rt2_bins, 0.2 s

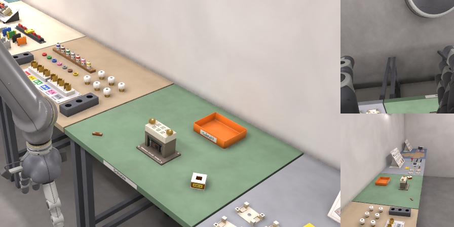R 386 -338 237, 0 0 -100, 0 100 0, 152, tips 0 -92 176, 30 90 178, 0 90 178, -30 90 178. Base. Camera 127 -1325 1123, 46 72 -52, 85 -52 4

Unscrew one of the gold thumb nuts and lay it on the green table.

0 128 128 128 128 128 128 0 128 128 128 128 128 128 128 128 128 128 128 128 146 128 125
